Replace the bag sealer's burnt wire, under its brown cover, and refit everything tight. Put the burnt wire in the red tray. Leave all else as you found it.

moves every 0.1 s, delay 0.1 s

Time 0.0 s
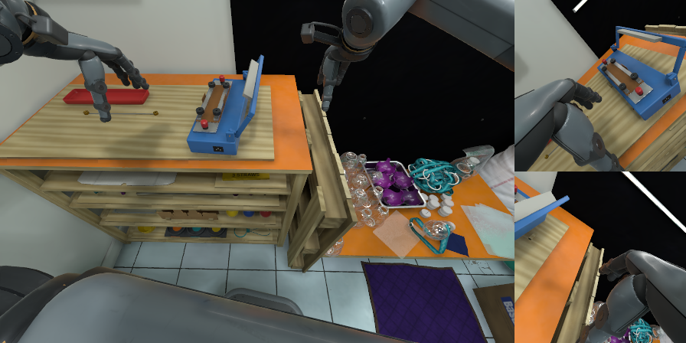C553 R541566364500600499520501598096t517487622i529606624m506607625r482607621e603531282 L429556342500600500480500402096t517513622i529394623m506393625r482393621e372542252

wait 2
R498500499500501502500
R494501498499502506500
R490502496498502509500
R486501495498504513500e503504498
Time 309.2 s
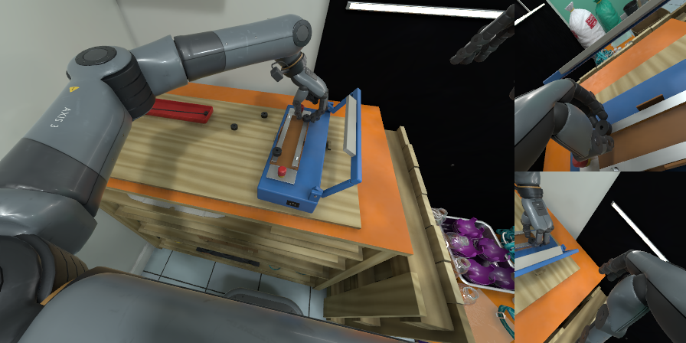C553 R595538333500600500493500600096t517487622i529606623m506607625r482607621e625535236 L535590372499600500400499503025t517475624i525432625m506434625r487458558e442539324

L501499499500461499500r500501506e494446488
L500500499501464499500m500499500
L500499500501465499500r500501504
L499500500500465500500
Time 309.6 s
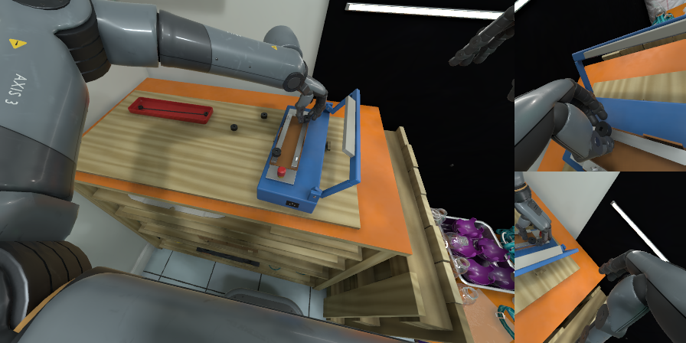C553 R595539333500600500493500600096t517487622i529606623m506607625r482607621e625535236 L535590372500600500415500448027t517475623i525432625m506432625r487459565e437520320

L500500500500463500500
L501500500500458500500r500500501
L502500500500451499500
L502500500500447499500e539496498
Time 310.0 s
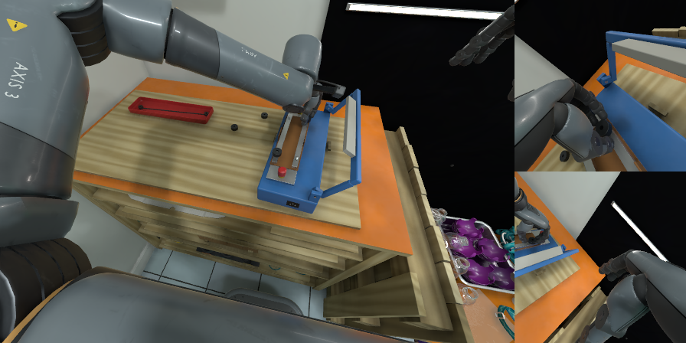C553 R595539333500600500493500600096t517487622i529606623m506607625r482607621e625535236 L535591372501600499469499405027t517475623i525432625m506431625r487460567e446513318

L501499501500446500500
L501499501500445501500e551505495
L501500500500445501500
L501501499500448500500
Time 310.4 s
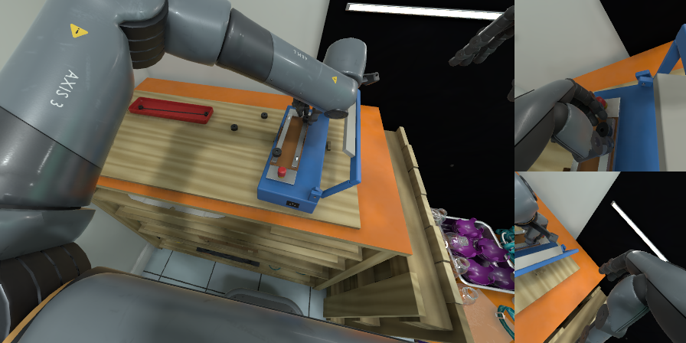C553 R595539333500600500493500600096t517487622i529606623m506607625r482607621e625535235 L536590373501600500548500413027t517475623i525432625m506431625r487460567e466516317

L500501498499452500500e546522490
L500501498499467500500
hold
hold
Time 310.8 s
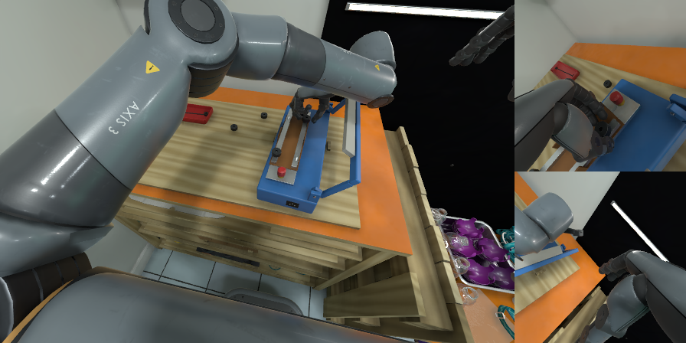C553 R595539333500600500493500600096t517487622i529606623m506607625r482607621e625535235 L536590373501600500584499445027t517475623i525432625m506431625r487460567e479522314

L499500499499500500500
hold
Lt500499500i500501500m500501500
Lt500495500i500505500m500505500
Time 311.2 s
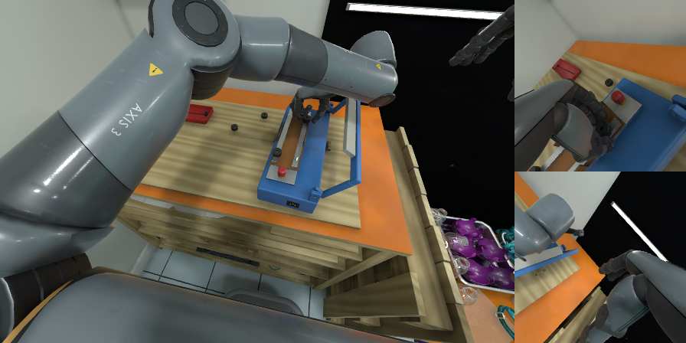C553 R595539333500600500493500600096t517487622i529606623m506607625r482607621e625535235 L536590372501600500584499445027t517475623i525432625m506431625r487460567e479522314

hold
Li500505500m500505500
Lt500499500i500500499m500505500
Lt500501500m500505500
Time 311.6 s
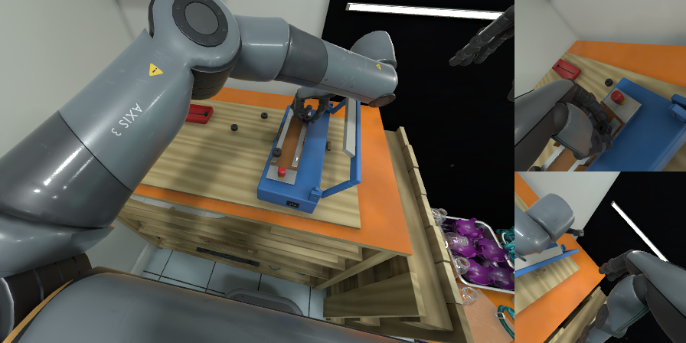C553 R595539333500600500493500600096t517487622i529606623m506607625r482607621e625535235 L536590372501600500584499445019t517472624i525436625m506437625r487460567e479522314

Lt500495499i500504499m500502499
Lt501488497i499508499m500504497r500500497
Li499507499
L500500500500513500500t501487496i499507498m500505497r500500497
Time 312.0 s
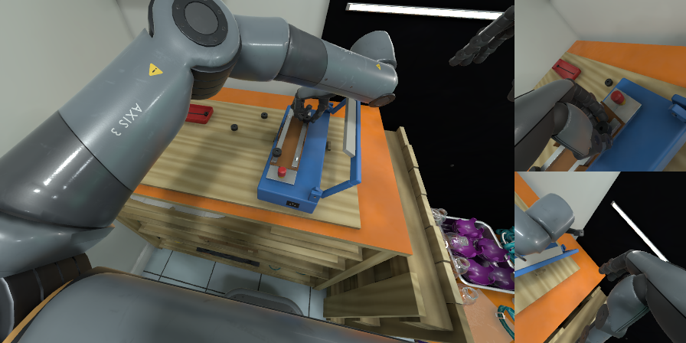C553 R595539333500600500493500600096t517487622i529606623m506607625r482607621e625535235 L536590372501600500584499445017t517471623i525437625m506437624r487460565e479522314

L500500500500532500500r500500497
L499500500500545500500t501487496i499508498m500506498r500500497e459477507
L499499500500551500500t502485496i499509498m500507498r500500497
L499500500500553500500t502483495i499510497m500507497r500500497
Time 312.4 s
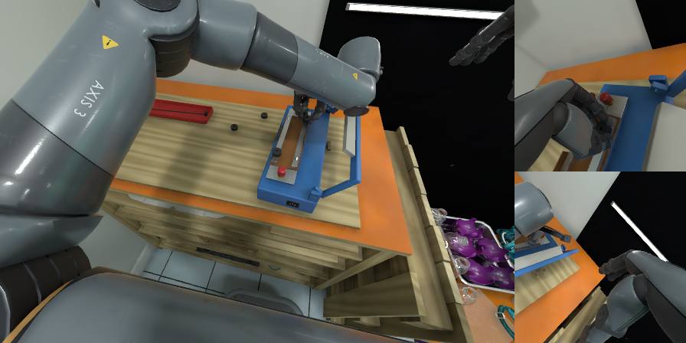C553 R595538333500600500493500600096t517487622i529606623m506607625r482607621e625535236 L536590372500600499536499407016t517470623i525437625m506438624r487460561e463514317

L499500500500553499500t502482495m500507497e450493505
L499500499500555499500r500499497
L499500499500554500500i499510497e460504502
L499500500500549500500e472503500
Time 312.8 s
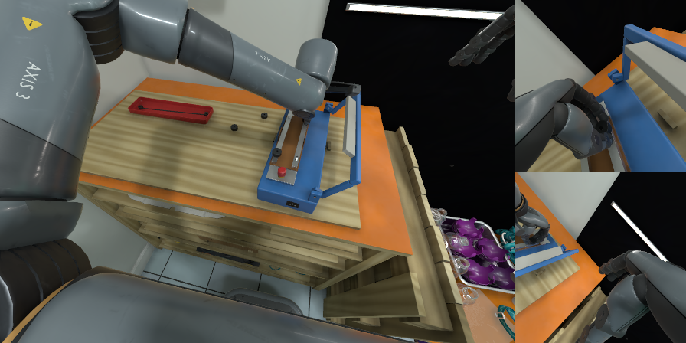C553 R595539333500600500493500600096t517487622i529606623m506607625r482607621e625535235 L536590371500600500456500410016t517469623i525436625m506438624r487459558e444513318

L499500500499540499500m500508497r500499499
L500500500499535499500
L500500500500534500500
L500500500500536500500e490537511
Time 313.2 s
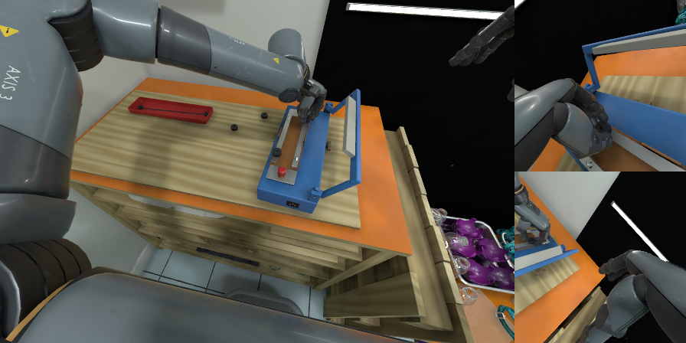C553 R595539333500600500493500600096t517487622i529606623m506607625r482607621e625535235 L535590372500600499418500442016t517469623i525436625m506438624r487458557e438516319

L500500501500537500500e492552513
L500499500500540500500e504557512
L499500500500545501500e522549509
L499500501500547501500
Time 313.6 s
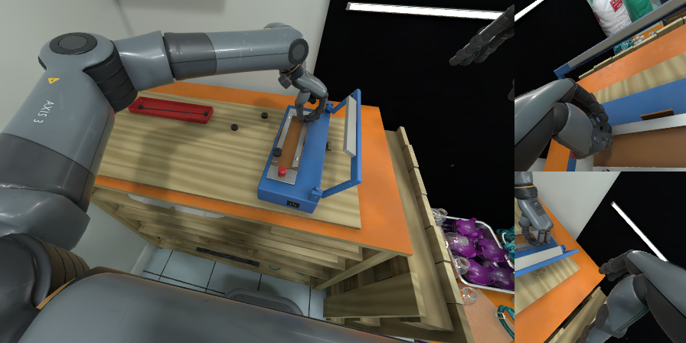C553 R595538333500600500493500600096t517487622i529606623m506607625r482607621e625535235 L535590372500600500400500506016t518470623i525437625m506438624r487458557e440540324

L500500501500547500500
L500500500500537500500
L500500499500519500500
hold
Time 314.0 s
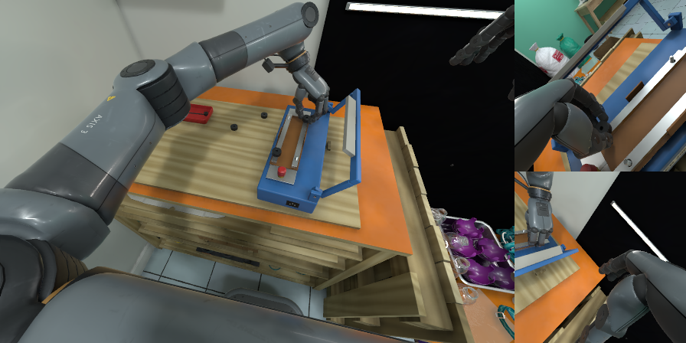C553 R595539333500600500493500600096t517487622i529606623m506607625r482607621e625535235 L535590372501600499416501555016t518470623i525437625m506439624r486458557e457544324

L500500499501501501500
hold
hold
L500499500501499501500t500490497i500506498m500503498
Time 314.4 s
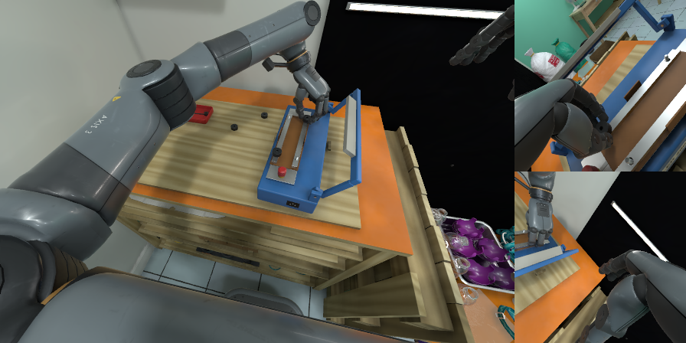C553 R595538333500600500493500600096t517487622i529606623m506607625r482607621e625535235 L535590372501600499417501556016t518470623i525437625m506439624r486458557e458544324

Lt500499500i500501500m500501500
L500499500501498501500t500501500i500499500m500499500
L500499500500495501500t500501500i500498500m500498500
L499500500500481500500t500501500i500498500m500498500
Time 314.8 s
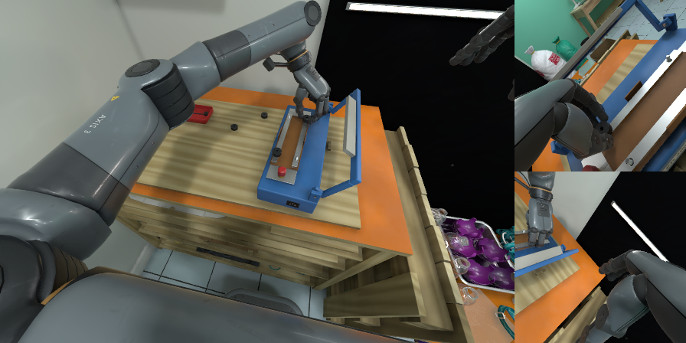C553 R595538333500600500493500600096t517487622i529606623m506607625r482607621e625535236 L535590372500600499415500553020t518472624i525435625m506437625r486458557e456544324

L499500500501466500500t500502500i500497500m500497500e453494503
L499500499500456500500t500503500i500496500m500496500
L500499499500453500500r500500501e461471495
L502499499501455499500t500501500m500498500r500501502e476453492
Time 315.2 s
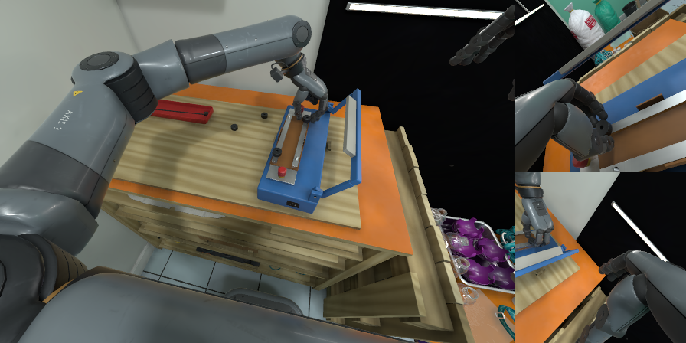C553 R595538333500600500493500600096t517487622i529606623m506607625r482607621e625535235 L535590372499600499400499504026t517475624i525432625m506434624r487458557e442541325

L501500499501459499500r500501505e489452490
L500500499500462499500m500499500r500501505
L500500500500462499500i500501500r500501506
L500500501500461500500t499500500r500501505
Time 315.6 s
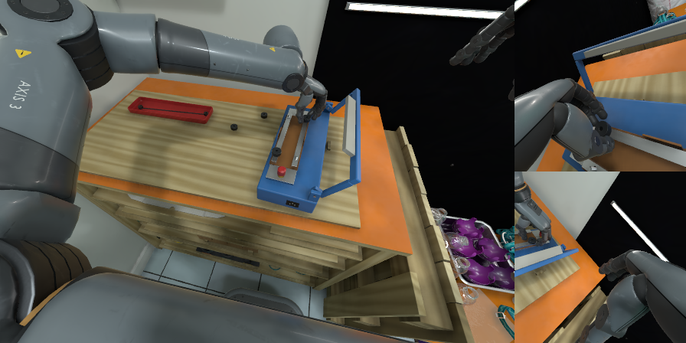C553 R595538333500600500493500600096t517487622i529606623m506607625r482607621e625535236 L535590372500600499421500439028t517475624i526431625m506432625r487459563e436521320

L500500500500460500500
L501499500500454500500r500500502e523490499
L502500501500448500500
L502499501501446500500
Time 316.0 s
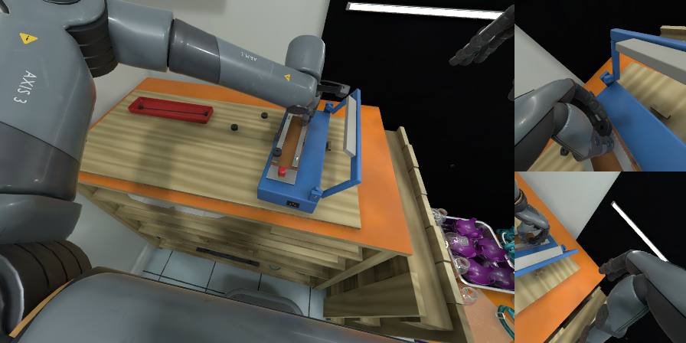C553 R595538333500600500493500600096t517487622i529606623m506607625r482607621e625535236 L535590372500600499477499403027t517475624i525432625m506432625r487460566e445518320

L501499500501445500500e548500497
L500500500500445500500
L500500500500446500500
L501501500499450500500e551516490
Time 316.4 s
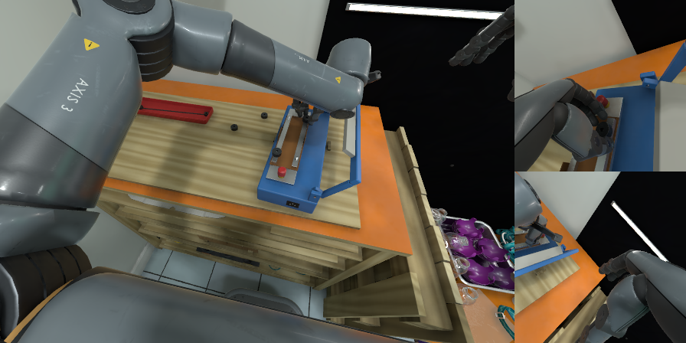C553 R595539333500600500493500600096t517487622i529606623m506607625r482607621e625535236 L535590373501600501556500417027t517475624i525432625m506432625r487460567e466521319

L501501499499458501500
L500500498499476501500
L499500498500492500500
L499500500500499500500
